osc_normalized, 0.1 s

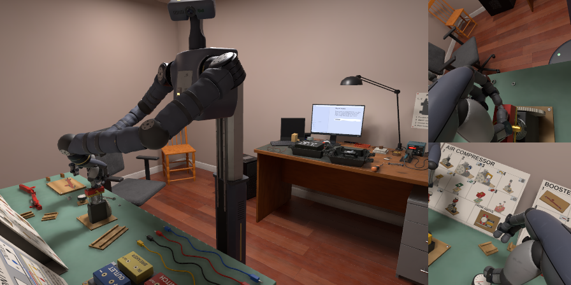R 498 -280 983, 29 51 -81, 83 29 47, 46, tips 15 16 124, 24 77 126, 7 77 126, -10 40 66, -21 39 60. L 469 -65 985, 0 0 -100, 73 69 0, 1, tips 20 -34 106, 19 -55 108, 6 -45 63, -10 -42 57, -22 -42 51. Base. Camera 637 977 1383, -54 -81 -23, -83 56 -2

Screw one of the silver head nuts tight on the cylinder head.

[0.000, 0.000, 0.000, 0.000, 0.000, 0.000, 0.04, 0.000, 0.000, 0.000, 0.000, 0.000, 0.000, 0.000, 0.000, 0.000, 0.000, 0.000, 0.000, 0.000, 0.000, 0.000, 0.000, 0.002, 0.001, 0.000, 0.000, 0.000, 0.99, 0.004, 0.017, 0.011, 0.000, -0.019, 0.017, 0.000, 0.000, 0.000, 0.003, -0.010, -0.004, 0.000, 0.000, 0.000, 0.000, 0.000, 0.000]
